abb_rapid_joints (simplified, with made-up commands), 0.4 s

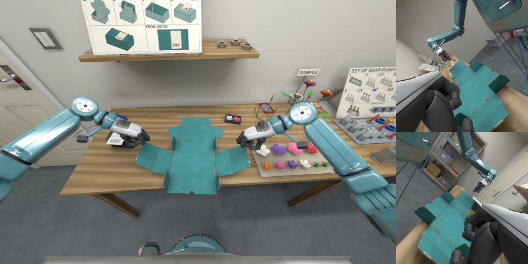R joints 40 42 -29 98 93 -81 -57, 455 -185 143, 1 19 -98, 3 98 19, 7, tips 16 17 107, 19 35 72, 6 44 74. L joints 54 52 -48 88 109 -76 -70, 469 227 143, 0 -19 -98, 4 98 -19, 7, tips 16 -17 107, 20 -35 72, 6 -43 74. Torso joints 311. Base. Head 0 48. Camera 146 0 585, 67 0 -74, 0 -100 0
T_ROB_R: MoveAbsJ [40.5,41.7,-28.6,97.8,92.5,-81.3,-56.9], v10, fine, tool0;
T_ROB_R: g_MoveTo 7.1;
T_ROB_R: Set_thumb [16.3,17.2,106.6];
T_ROB_R: Set_index [19.4,35.0,71.8];
T_ROB_R: Set_middle [6.1,43.6,74.1];
T_ROB_L: MoveAbsJ [54.0,51.6,-47.7,88.1,109.2,-75.9,-70.4], v10, fine, tool0;
T_ROB_L: g_MoveTo 7.2;
T_ROB_L: Set_thumb [16.2,-16.9,106.7];
T_ROB_L: Set_index [19.6,-34.9,71.6];
T_ROB_L: Set_middle [6.1,-43.5,74.3];
Set_torso [310.7];
Set_base [0.0,0.0,0.0];
Set_head [0.0,47.9];

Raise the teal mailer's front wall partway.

T_ROB_R: MoveAbsJ [42.0,40.6,-30.0,100.0,90.7,-81.4,-53.0], v50, fine, tool0;
T_ROB_R: g_MoveTo 6.9;
T_ROB_R: Set_thumb [16.2,17.3,106.5];
T_ROB_R: Set_index [19.4,34.3,71.8];
T_ROB_R: Set_middle [6.1,43.2,74.1];
T_ROB_L: MoveAbsJ [54.9,51.1,-48.3,91.2,107.4,-75.1,-66.4], v50, fine, tool0;
T_ROB_L: g_MoveTo 6.8;
T_ROB_L: Set_thumb [15.9,-17.2,106.9];
T_ROB_L: Set_index [19.6,-35.0,71.6];
T_ROB_L: Set_middle [6.1,-43.5,74.4];
Set_base [0.0,0.1,0.0];
Set_head [0.0,47.8];
